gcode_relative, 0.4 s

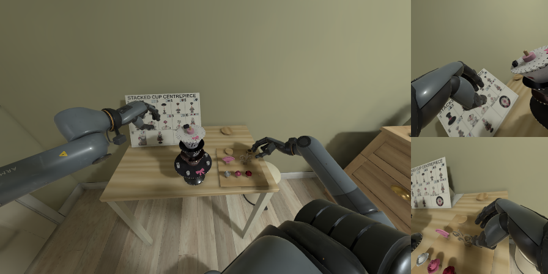R 387 -531 819, 39 66 -65, 86 -51 0, 29, tips 15 20 124, 25 65 125, 6 65 125, -13 40 67. L 599 -130 1022, 29 -50 -82, -40 71 -58, 19, tips 17 -29 123, 25 -65 124, 6 -65 124, -13 -40 67. Base. Head -34 39. Camera 122 -48 1303, 65 -44 -62, -56 -83 0

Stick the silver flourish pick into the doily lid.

T1 G91 G1 X-9.4 Y-15.4 Z21.5 A0.0 B0.0 C0.2 S20.9
T1 M100 (thumb) 1.6 9.1 -0.8
T2 G91 G1 X0.4 Y0.7 Z0.1 A0.0 B0.0 C0.0 S18.9
